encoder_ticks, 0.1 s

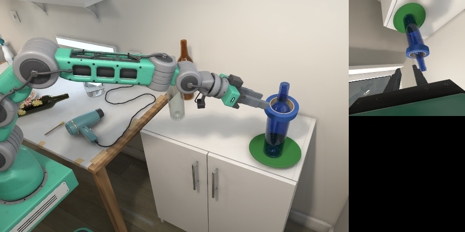R joints 49 26 19 67 0 7 0, 575 -600 323, 57 -67 -48, 76 65 0, 36. Torso joints 539. Camera -148 -768 826, 66 45 -61, 51 -86 -9
2610,2343,2262,2812,2047,2124,2048,36,539

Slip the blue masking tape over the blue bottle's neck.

2611,2274,2278,2877,2049,2120,2050,76,539
